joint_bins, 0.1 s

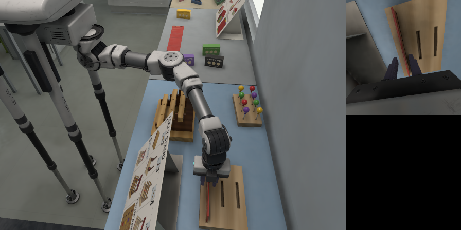R joints 6 96 98 60 81 85 21, 775 -385 98, 0 -1 -100, 100 6 0, 30. Torso joints 682. Base. Camera 733 -815 856, -13 69 -71, 98 18 -1

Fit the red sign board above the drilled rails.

128 126 129 128 129 127 130 68 128 128 128 128
